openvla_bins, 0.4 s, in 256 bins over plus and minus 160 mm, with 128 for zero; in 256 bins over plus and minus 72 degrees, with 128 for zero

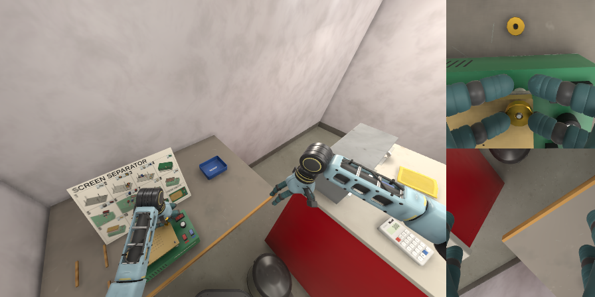R 257 187 563, 0 73 68, -100 0 0, 112, tips 19 -66 131, 19 66 131, -19 66 131, -19 -66 131. L -254 313 656, -6 67 74, 84 -37 40, 9, tips 18 13 107, 19 -13 107, -19 -16 108, -19 14 108. Base. Head 0 43. Camera 777, 0 -73 -68

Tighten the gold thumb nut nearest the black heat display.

128 128 128 128 128 128 255 128 128 128 128 128 128 128 128 128 128 128 128 139 127 129 128 177 174 8 128 127 127 128 129 127 128 130 127 128 127 127 128 128 128 128 128
